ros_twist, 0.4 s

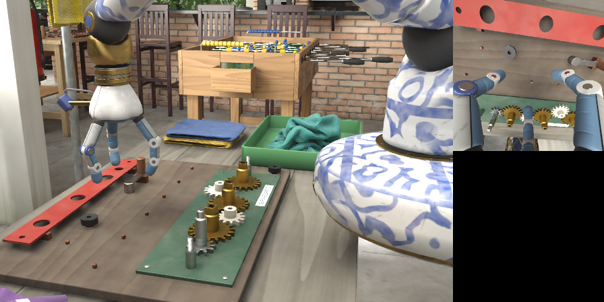R 569 54 114, -2 -1 -100, -37 -93 1, 87, tips 0 -52 147, 45 25 147, -45 26 147. Base. Camera 170 784 397, 26 -92 -30, -96 -27 0

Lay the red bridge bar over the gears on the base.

twist: {linear: {x: 0.120, y: -0.058, z: -0.018}, angular: {x: -0.02, y: -0.03, z: -1.96}}
gripper: {position: 0.088}
thumb: {thumb_x: 0.000, thumb_y: 0.000, thumb_z: 0.000}
index: {index_x: 0.000, index_y: 0.000, index_z: 0.000}
middle: {middle_x: 0.000, middle_y: 0.000, middle_z: 0.000}
cmd_vel: {linear: {x: 0.000, y: 0.000}, angular: {z: 0.000}}
